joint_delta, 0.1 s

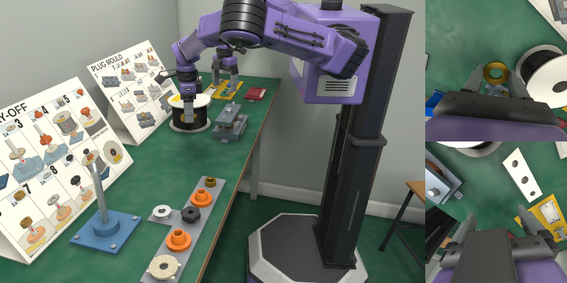R joints 118 63 54 132 -61 -88 45, 375 -212 105, 0 0 -100, 72 -70 0, 94. L joints 114 27 57 101 -49 -77 -85, 484 90 105, 0 0 -100, 17 -99 0, 53. Torso joints 731. Base. Camera 340 1093 553, 6 -88 -48, -100 -6 -1

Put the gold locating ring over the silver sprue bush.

R501501500500501499500500 L565459502569537519701490 B500500500
